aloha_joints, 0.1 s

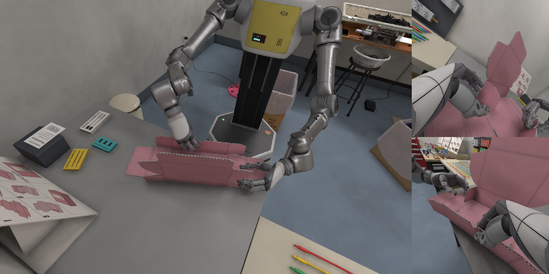R joints 48 30 -26 77 69 -73 9, 746 -139 849, -26 34 -90, 85 52 -4, 0, tips 17 43 133, 23 58 135, 7 55 134, -12 51 130. L joints 39 22 -21 70 89 -31 24, 810 68 850, 9 -97 -23, -100 -8 -5, 45, tips 14 -21 134, 24 -84 135, 7 -80 136, -11 -81 132. Torso joints 673. Base. Camera 1254 47 1484, -65 -19 -74, -34 94 6
[0.680, 0.377, -0.365, 1.217, 1.552, -0.538, 0.417, 0.43, 0.014, -0.021, 0.134, 0.024, -0.084, 0.135, 0.007, -0.080, 0.136, -0.011, -0.081, 0.132, 0.843, 0.523, -0.450, 1.350, 1.200, -1.272, 0.150, 0.00, 0.017, 0.043, 0.133, 0.023, 0.058, 0.135, 0.007, 0.055, 0.134, -0.012, 0.051, 0.130, 0.673, 0.000, 0.000, 0.000]

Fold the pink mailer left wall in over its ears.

[0.662, 0.395, -0.355, 1.244, 1.561, -0.551, 0.420, 0.42, 0.014, -0.022, 0.134, 0.024, -0.081, 0.135, 0.007, -0.080, 0.135, -0.011, -0.080, 0.132, 0.839, 0.518, -0.457, 1.341, 1.198, -1.269, 0.144, 0.00, 0.013, 0.072, 0.119, 0.021, 0.039, 0.126, 0.006, 0.050, 0.132, -0.011, 0.050, 0.130, 0.672, 0.000, 0.000, 0.000]
